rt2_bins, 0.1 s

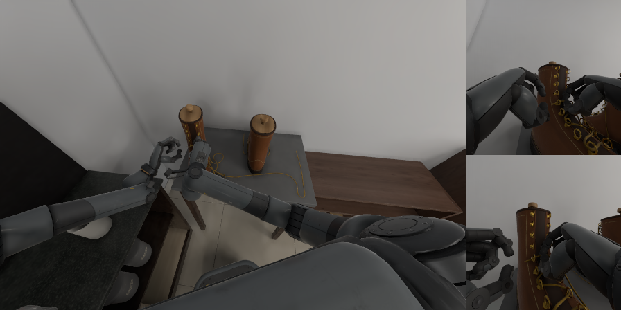R 621 9 145, 86 10 -50, 45 -62 65, 0, tips 17 39 108, 24 49 109, 6 44 69, -13 41 61. L 623 74 144, 31 -92 -25, -67 -2 -74, 3, tips 17 -32 108, 25 -60 108, 6 -44 75, -13 -40 66. Base. Camera 125 -21 631, 62 -17 -76, -27 -96 0

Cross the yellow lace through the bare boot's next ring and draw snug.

0 128 128 128 128 128 128 255 128 128 128 128 128 128 128 128 128 128 128 128 128 127 128 133 125 132 255 129 126 127 128 130 127 128 128 126 128 128 127 128 128 128
